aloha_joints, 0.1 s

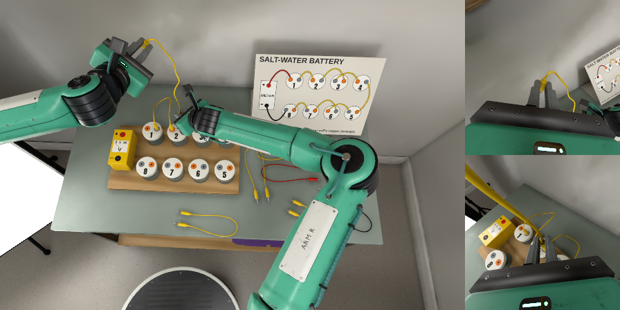R joints 102 36 -122 97 -110 20 35, 712 -92 203, 52 52 -68, 70 -71 0, 11. L joints 105 20 -86 99 -140 66 41, 709 -55 511, 89 -31 -34, -45 -74 -50, 11. Torso joints 641. Base. Camera 214 -230 1062, 38 -2 -93, -4 -100 1
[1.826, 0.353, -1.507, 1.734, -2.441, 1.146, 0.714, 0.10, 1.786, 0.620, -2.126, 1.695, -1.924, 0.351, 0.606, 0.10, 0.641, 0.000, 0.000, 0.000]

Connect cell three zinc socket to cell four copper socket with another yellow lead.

[1.823, 0.358, -1.506, 1.734, -2.441, 1.141, 0.712, 0.00, 1.785, 0.614, -2.127, 1.690, -1.921, 0.353, 0.605, 0.00, 0.641, -0.003, 0.000, -0.030]
